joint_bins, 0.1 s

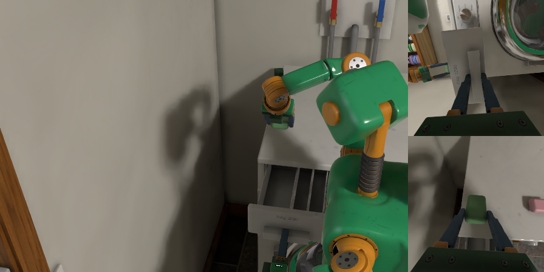R joints -3 138 20 117 108 -98 -56, 285 -361 938, 1 -58 -82, -100 1 -2, 51. L joints 70 31 -136 111 -112 -42 -108, 232 -91 755, 1 -100 -1, 0 1 -100, 24. Torso joints 622. Camera 133 900 1827, 23 -77 -59, -97 -25 -6

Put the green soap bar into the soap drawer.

118 132 147 132 140 127 145 133 128 128 128 129 128 128 128 0 127
